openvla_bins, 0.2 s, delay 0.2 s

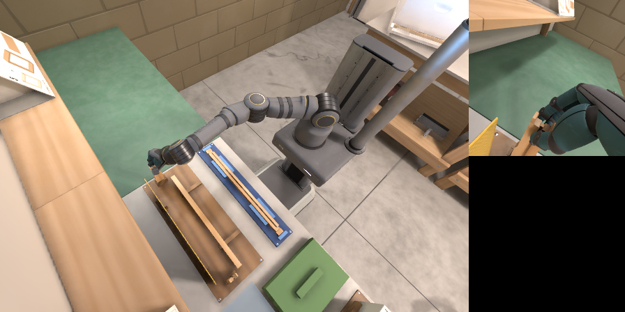R -301 42 821, -34 66 67, -64 -69 34, 8, tips 13 27 105, 21 47 106, 5 48 106. Base. Camera 892, 6 -50 -87

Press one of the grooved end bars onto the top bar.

128 128 128 128 128 128 0 132 143 113 126 119 122 127 120 121 128 128 128
